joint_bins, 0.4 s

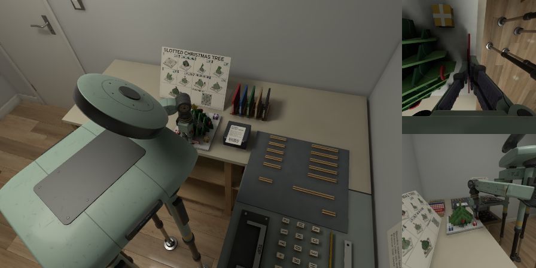R joints -102 94 76 143 75 98 28, 458 143 51, -5 0 -100, -94 -34 5, 2. Torso joints 606. Base. Camera -85 -498 1097, 45 45 -77, 63 -77 -9

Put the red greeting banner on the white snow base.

128 127 129 127 129 128 130 1 128 128 128 128
